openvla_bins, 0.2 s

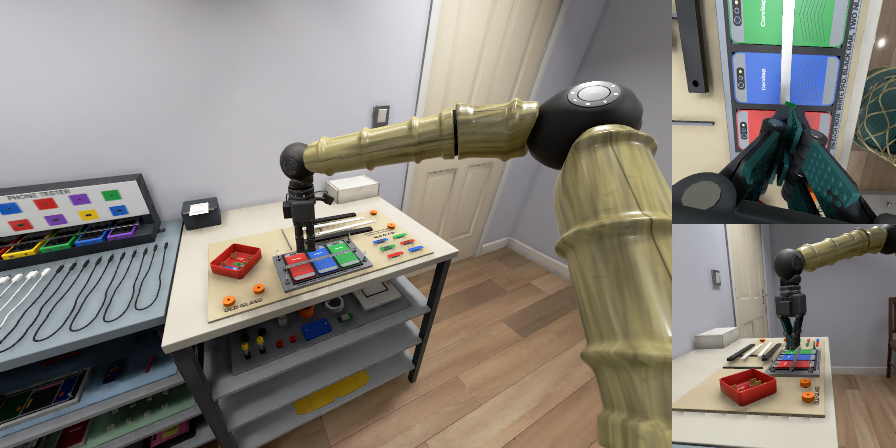R -84 58 683, 1 87 49, 16 48 -86, 0. Camera 474, 0 -87 -50

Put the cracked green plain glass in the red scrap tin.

84 127 130 128 148 140 0
